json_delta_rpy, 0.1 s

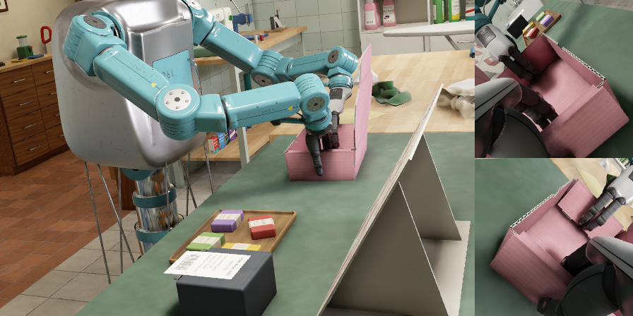R 528 -92 28, 1 -7 -100, -7 99 -7, 4, tips 16 39 123, 21 58 124, 4 58 123. L 509 126 36, 0 -4 -100, -8 100 -4, 42, tips 16 -22 124, 21 -78 125, 4 -80 125. Base. Camera 933 -1423 501, -40 87 -29, 92 38 -13

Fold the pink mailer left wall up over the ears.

{"right": {"grip": 0.00}, "left": {"position": {"x": 0.2, "y": 1.2, "z": -1.3}, "grip": 0.38, "thumb": {"thumb_x": 0.0, "thumb_y": -1.4, "thumb_z": -0.1}, "index": {"index_x": 0.0, "index_y": 1.3, "index_z": 0.0}}}
